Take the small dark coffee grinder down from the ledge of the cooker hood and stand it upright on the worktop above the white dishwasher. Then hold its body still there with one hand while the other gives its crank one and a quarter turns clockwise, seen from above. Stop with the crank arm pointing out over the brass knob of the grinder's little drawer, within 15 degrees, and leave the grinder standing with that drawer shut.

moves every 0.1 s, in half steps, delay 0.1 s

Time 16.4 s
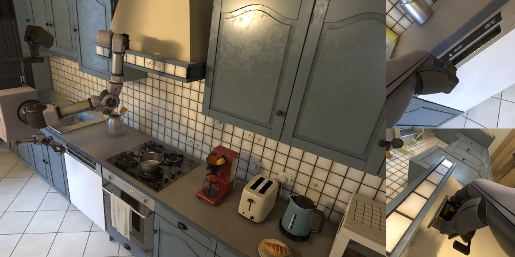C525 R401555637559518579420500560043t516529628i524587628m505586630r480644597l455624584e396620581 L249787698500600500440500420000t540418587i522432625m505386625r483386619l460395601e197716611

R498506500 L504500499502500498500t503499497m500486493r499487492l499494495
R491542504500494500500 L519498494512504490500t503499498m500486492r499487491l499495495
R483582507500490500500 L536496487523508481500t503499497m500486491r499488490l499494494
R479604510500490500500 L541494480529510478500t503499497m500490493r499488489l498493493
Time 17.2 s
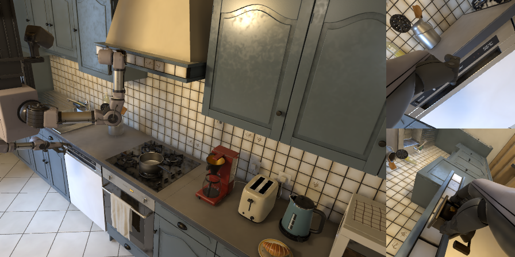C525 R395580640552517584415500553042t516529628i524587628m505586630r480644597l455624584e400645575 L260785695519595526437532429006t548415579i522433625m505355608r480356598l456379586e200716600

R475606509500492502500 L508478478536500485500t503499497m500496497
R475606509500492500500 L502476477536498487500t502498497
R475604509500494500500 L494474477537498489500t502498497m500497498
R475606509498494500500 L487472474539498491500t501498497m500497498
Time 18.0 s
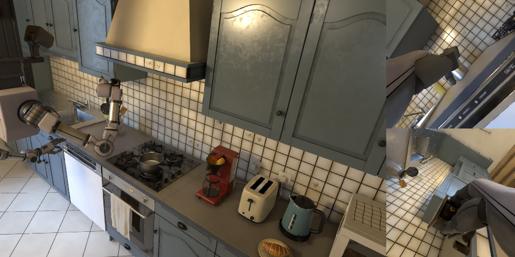C525 R384626644545517588411500546042t516529628i524587628m505586630r480644597l455624584e394681551 L259773686533564569445573459006t553411571i522433625m505347602r480356598l456378585e201713585

R473602509500496500500 L504496491514532501500
R471604509500496500500 L517500503505538503500t500499498
R473606507 L525502512498540502500t499500499
R473604507 L532500520495540505500
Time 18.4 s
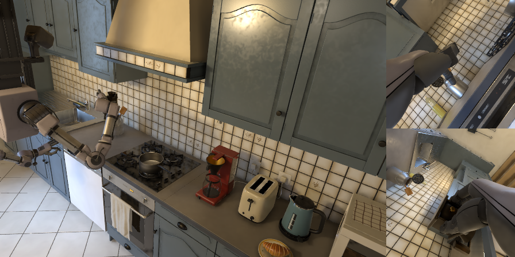C525 R378649646543517589410500544042t516529628i524587628m505586630r480644597l455624584e383696541 L260771683548555569439577481005t554410567i522433625m505346602r480356598l456378585e197713590

R473604509500496500500 L540496527491538506500
R471604509 L547490532489538506500t499500500
R473602507 L549484532489536508500
R471604507498498500500 L555478532489536508500t501500500
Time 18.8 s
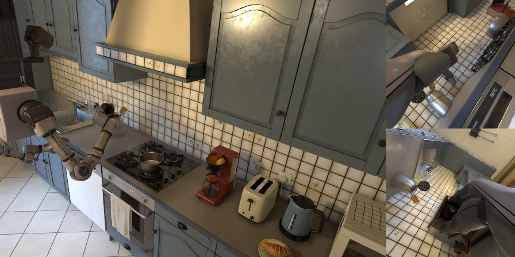C525 R371674648541517589409500542042t516529628i524587628m505586630r480644597l455624584e360713534 L270770688564561547432573497005t553409567i522433625m505346602r480356598l456378585e197716608

R471604507 L561472531488534510500t502500500
R473602509500498502500 L564466529488534510500
R473606507 L570460526488534512500
R471604507500496500500 L571456519488532514500
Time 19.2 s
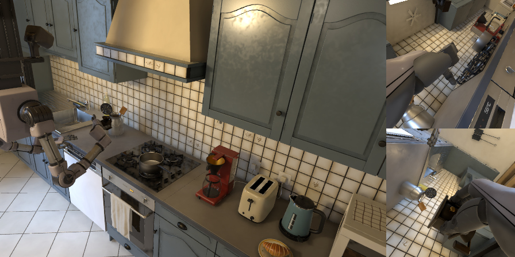C525 R366694649541517590409500541042t516529628i524587628m505586630r480644597l455624584e343719533 L281766692568568528428569508005t554409567i522433625m505346602r480356598l456378585e200717620

R471604507 L574450515488532514500
R473604507 L573446511489532516500
R473602507500498500500 L572442505492532520500
R472602505500496500500 L569440499492530524500
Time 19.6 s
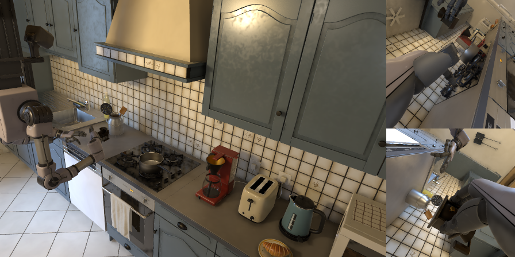C525 R360717651539517590408500540042t516529628i524587628m505586630r480644597l455624584e324722533 L296756695563577507423561520005t554409567i522433625m505346602r480356598l456378585e209717634

R472602505500496500500 L566440496493528526500
R471606506498496500500 L560438495495526527500
R473604507498496500500 L554436494496524531500
R475602507500496500500 L548434493498520533500
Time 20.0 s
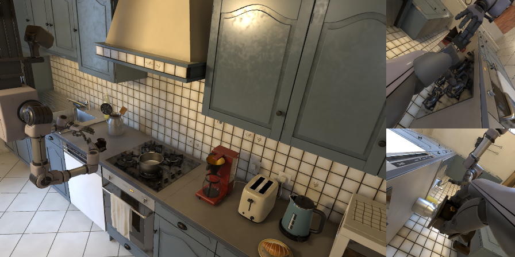C525 R353740652537517591407500537042t516529628i524587628m505586630r480644597l455624584e314722536 L309744693547588492419547534005t554409567i522433625m505347602r480356598l456378585e222715646

R477594506500496500500 L539436493500516531500
R484558503 L524460496500510520500
R494520499
hold
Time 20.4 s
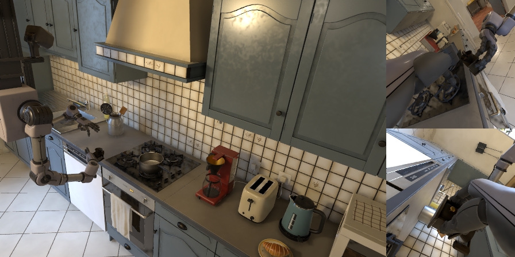C525 R349758653534517592406499535042t516529628i524587628m505586630r480644597l455624584e312723541 L316733692526596487415529544005t555409567i522433625m505347602r480356598l456378585e235711654

R500498500 L500498500
hold
hold
hold
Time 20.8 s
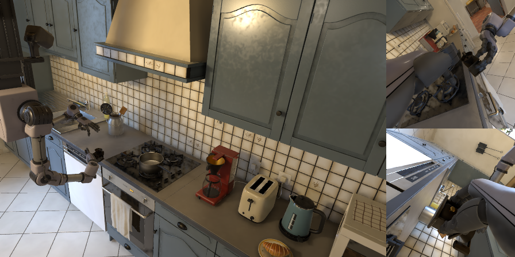C525 R349759653534517592406500535042t516529628i524587628m505586630r480644597l455624584e312723541 L316733692526596486415529544005t554409567i522433625m505347602r480356598l456378585e235711654

R502498502 L502498502
hold
hold
R500498500
hold
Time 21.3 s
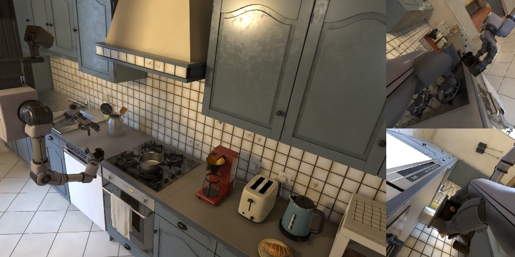C525 R349758653534518592406500535042t516529628i524587628m505586630r480644597l455624584e312723541 L317733692526596486415529544005t554409567i522433625m505347602r480356598l456378585e236711655

L500500500 B501502499
B504509497
B508519494
B512530491
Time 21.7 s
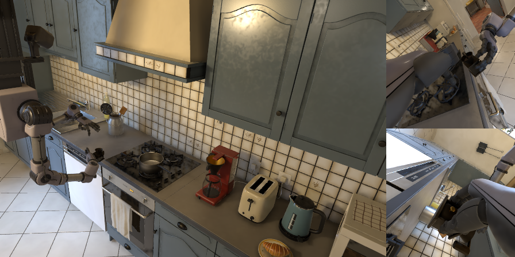C525 R348758655535518592406500535042t516529628i524587628m505586630r480644597l455624584e311723543 L316733693526596486415529544005t555409567i522433625m505347602r480356598l456378585e235711656

B515539487
B519547484
B521552483
B524558481
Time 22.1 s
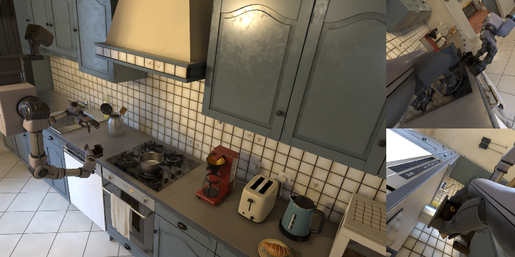C525 R342758668538518591408500539042t516529628i524587628m505586630r480644597l455624584e301723555 L312733707525596485417529548005t554409567i522433625m505347602r480356598l456378585e230711671

B525561480
B525562480
B525562480
B524560480
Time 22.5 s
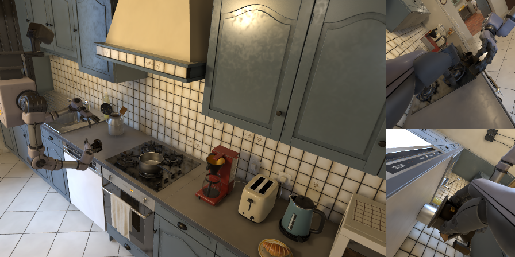C525 R333758688544518588410500544042t516529628i524587628m505586630r480644597l455624584e287723578 L305733730524596484420529553005t554409567i522433625m505347602r480356598l456378585e222711698

B523557481
B521551483
B518544486
B514536488
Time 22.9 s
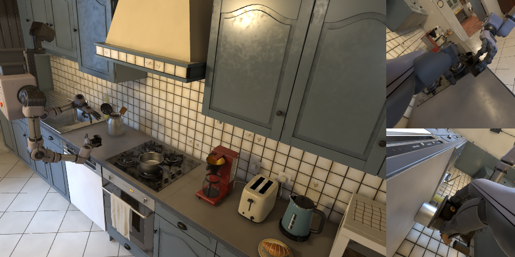C525 R326758709549517585413500550042t516529628i524587628m505586630r480644597l455624584e271723604 L301733752523596482423529557005t555409567i522433625m505347602r480356598l456378585e215711728

B510526491
B506516495
hold
hold
